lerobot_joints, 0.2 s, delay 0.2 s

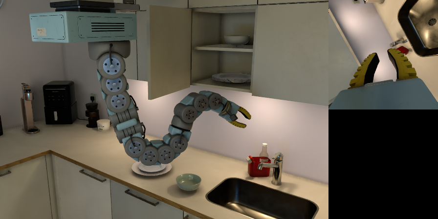R joints 38 6 3 36 11 -34 -88, 614 -342 1368, 73 -43 -53, -46 26 -85, 27. Torso joints 578. Base. Camera -694 -892 1789, 76 60 -26, 62 -79 -1
{"j1.pos": 37.9, "j2.pos": 5.6, "j3.pos": 3.0, "j4.pos": 36.0, "j5.pos": 11.4, "j6.pos": -34.2, "j7.pos": -88.0, "grip.pos": 29, "t1.pos": 577.6, "forward.pos": 0.0, "left.pos": 0.0, "turn_left.pos": 0.0}

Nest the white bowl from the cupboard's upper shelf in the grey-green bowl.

{"j1.pos": 35.5, "j2.pos": 7.0, "j3.pos": 3.8, "j4.pos": 35.7, "j5.pos": 14.2, "j6.pos": -34.4, "j7.pos": -90.7, "grip.pos": 31, "t1.pos": 577.7, "forward.pos": 0.0, "left.pos": 0.0, "turn_left.pos": 0.0}
